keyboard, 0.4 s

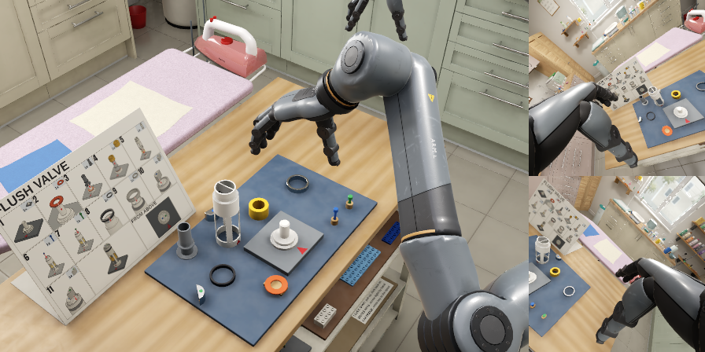R 243 638 1165, 0 100 0, -89 0 46, 96, tips 17 -13 122, 29 106 123, 6 107 125, -18 107 121. L 54 605 724, 0 100 0, 89 0 -46, 96, tips 17 13 122, 29 -106 123, 6 -107 125, -18 -107 121. Base. Camera 1940, 0 68 74, 100 0 0

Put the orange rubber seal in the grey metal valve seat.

B 64 0 0.0
